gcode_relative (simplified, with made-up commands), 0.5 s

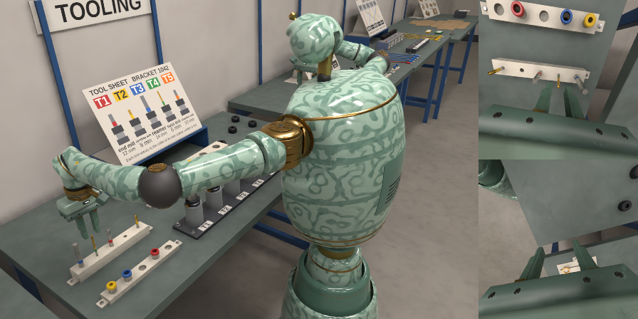R 370 -459 1068, 1 1 -100, 100 -4 1, 54. L 482 564 938, 1 0 -100, 10 100 0, 24. Base. Camera -358 976 1602, 53 -69 -48, -80 -59 -4

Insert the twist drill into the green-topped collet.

T2 G91 G1 X0.1 Y0.4 Z-37.7
